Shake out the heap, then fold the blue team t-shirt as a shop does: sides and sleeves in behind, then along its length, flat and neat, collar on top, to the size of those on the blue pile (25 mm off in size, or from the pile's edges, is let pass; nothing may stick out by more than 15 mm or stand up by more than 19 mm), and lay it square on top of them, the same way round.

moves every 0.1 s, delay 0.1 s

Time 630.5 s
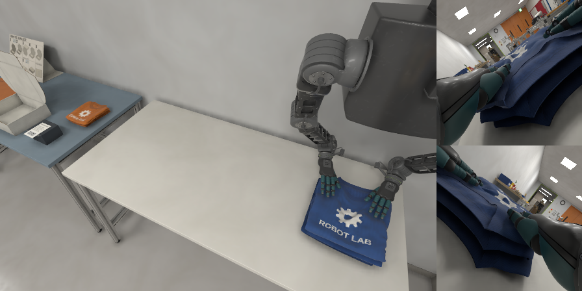C544 R625737427492592462481461410030t556604574i527643596m504654601r482645597e581637439 L672737401475592470559539571030t555396575i527357597m504345601r483355597e730632387

Rm500497504 Lm500506507
Rr500497504 L501503502i500501502r500503504
L501503503m500507507
R500503502r501496504 L501503504
R500503503i500499502m501497504r501496504 L501502504m501507508
R500502504 L501502506m501507508
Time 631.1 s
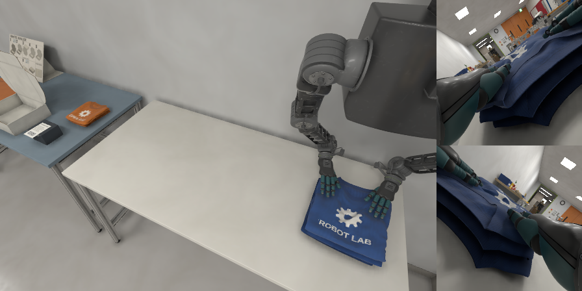C544 R625737427492592462481461410030t556604574i527644596m504654601r482645597e582637439 L672737402475592469558540571030t555396575i527357597m504346600r482355597e729632387

R500502504m501496504 L501503507m501508508
R500502505i499498502r501496505 L501503507m502508508
R500502505 L502502507m502508509
R500502506m500496504 L502502508
R500502506r500495505 L502502509i500501501m502509509
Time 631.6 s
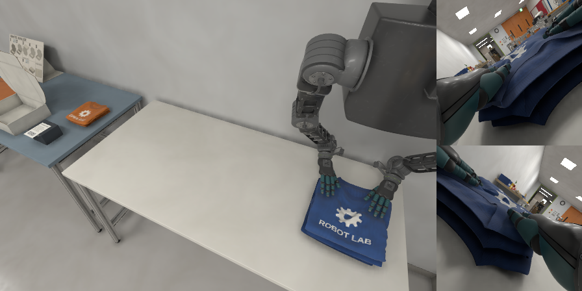C544 R625737428492592462481461410030t556604574i527644597m505654601r483646597e582636439 L672737403475592470558540571030t555396575i527357597m504345601r481355597e728632388

R500502506 L501503508m502509509r502504504
L501503507m502509509
R499503504m499496505 Lr502504504
hold
Ri500498502 Lm503509510
